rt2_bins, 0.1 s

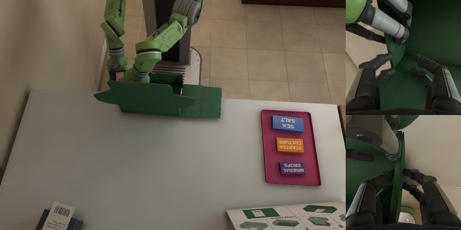R 550 -122 897, 59 12 -80, 8 -99 -9, 6, tips 18 -17 144, 18 5 145, -18 3 145, -18 -20 145. L 601 -81 948, 17 -36 -92, 8 93 -35, 37, tips 18 25 146, 18 -28 148, -18 -25 146, -18 25 146. Base. Camera 1130 147 1932, -43 -5 -90, -9 100 -1

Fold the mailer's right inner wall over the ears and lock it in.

0 128 128 128 128 128 128 255 128 127 128 128 128 128 128 128 128 128 127 128 128 128 128 128 128 128 196 128 128 128 128 128 128 128 128 128 128 128 128 128 128 128
